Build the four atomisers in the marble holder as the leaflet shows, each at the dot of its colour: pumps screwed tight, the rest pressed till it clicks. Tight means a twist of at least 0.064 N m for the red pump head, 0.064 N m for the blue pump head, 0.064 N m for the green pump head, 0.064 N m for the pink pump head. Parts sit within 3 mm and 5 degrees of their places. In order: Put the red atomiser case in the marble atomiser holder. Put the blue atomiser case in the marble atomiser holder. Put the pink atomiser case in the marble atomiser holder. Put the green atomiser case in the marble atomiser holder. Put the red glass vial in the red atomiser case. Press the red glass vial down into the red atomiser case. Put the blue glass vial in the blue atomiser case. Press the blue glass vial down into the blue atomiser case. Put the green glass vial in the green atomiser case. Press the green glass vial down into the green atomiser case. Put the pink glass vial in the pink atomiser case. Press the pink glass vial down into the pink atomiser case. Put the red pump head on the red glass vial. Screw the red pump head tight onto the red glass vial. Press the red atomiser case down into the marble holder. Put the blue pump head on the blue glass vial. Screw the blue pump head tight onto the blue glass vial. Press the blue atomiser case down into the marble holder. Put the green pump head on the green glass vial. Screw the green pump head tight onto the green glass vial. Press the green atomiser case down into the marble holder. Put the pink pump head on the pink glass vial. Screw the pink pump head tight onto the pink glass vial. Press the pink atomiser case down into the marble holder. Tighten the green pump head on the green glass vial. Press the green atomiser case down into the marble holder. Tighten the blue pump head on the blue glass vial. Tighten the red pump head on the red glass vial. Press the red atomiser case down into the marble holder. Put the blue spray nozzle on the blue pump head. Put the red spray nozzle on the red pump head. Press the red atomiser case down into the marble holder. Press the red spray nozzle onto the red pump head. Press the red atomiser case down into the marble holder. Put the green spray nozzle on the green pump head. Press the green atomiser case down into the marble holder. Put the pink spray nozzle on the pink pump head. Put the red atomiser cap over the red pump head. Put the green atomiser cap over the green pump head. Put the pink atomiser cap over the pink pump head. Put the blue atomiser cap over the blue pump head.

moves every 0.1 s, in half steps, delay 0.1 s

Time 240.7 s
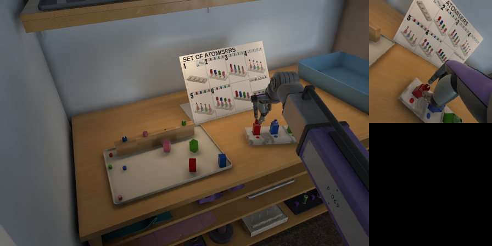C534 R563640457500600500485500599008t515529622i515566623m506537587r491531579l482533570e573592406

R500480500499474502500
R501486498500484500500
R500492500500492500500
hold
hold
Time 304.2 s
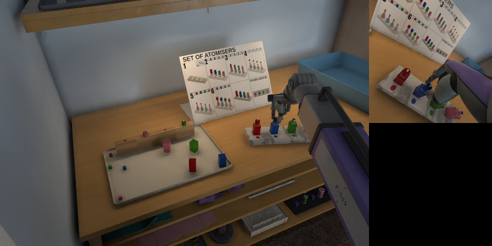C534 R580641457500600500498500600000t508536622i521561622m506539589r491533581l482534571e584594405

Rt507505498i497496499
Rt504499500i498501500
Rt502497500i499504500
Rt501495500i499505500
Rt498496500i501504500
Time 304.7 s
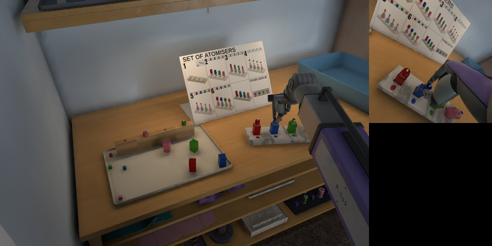C534 R580641457500600500498500600004t516533622i516564622m506538589r491533581l482534571e584594405

Rt492499500i507501500
Rt487504500i512497500
Rt486507500i512494500
Rt492508500i507493500
Rt499507499i501493499
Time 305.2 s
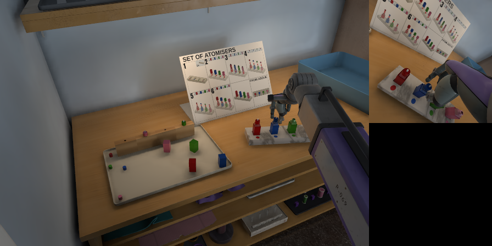C534 R580641457500600500498500600006t506532622i524566623m506538589r491533581l482534571e584594405

Rt505508499i497493499
Rt506508499i496493499
Rt506505499i497497499
Ri497498499
Rt506503499i496499500
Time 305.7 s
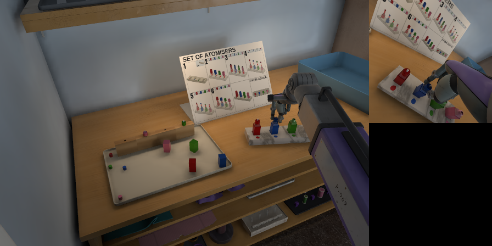C534 R580641458500600500498500600000t504538622i526557622m506539589r491533581l482534571e584594405

Rt507503499
Rt508503498i495499499
R500500500t509503498i495498499
Rt508504498i494497499
Rt508505498
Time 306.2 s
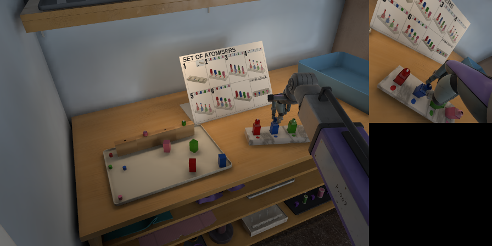C534 R580641458500600500498500600000t509535622i520561622m506539589r491533581l482534571e584594405

hold
Rt504499500i499504501
Rt502496500i499506501
Rt500496500
Rt494498500i504503500
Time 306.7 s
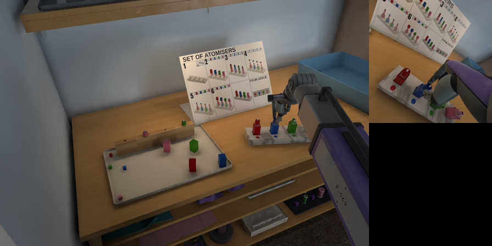C534 R580641458500600500498500600004t516532622i516565623m506538589r491533581l482534571e584594405

Rt489502500i510499500
Rt486506500i513495500
Rt490507499i510493499
Rt497507499i504493499
Rt503507499i498493499
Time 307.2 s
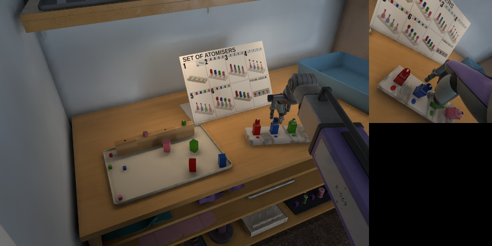C534 R580641458500600500498500600001t502535622i528563623m506538589r491533581l482534571e583594405

Rt505508500i495493499
Rt506505500i496496499
hold
Rt506504499i497499500
Rt507504498
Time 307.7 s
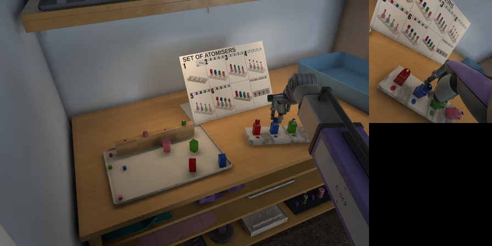C534 R580641458500600500498500600000t504537622i525557622m506539590r491533581l482534571e583594405

Rt508503498i495499499
Rt509503498i495499499
Rt509504498i494498499
Rt508505498
Rt507505498
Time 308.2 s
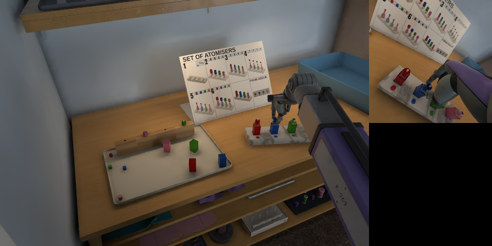C534 R580641458500600500498500600001t510535622i519562622m506538589r491533581l482534571e584594405

Rt504499500i499502500
Rt503496500i499505500
Rt502496500i499506500
Rt497497500i502504500
Rt491500500i508500500
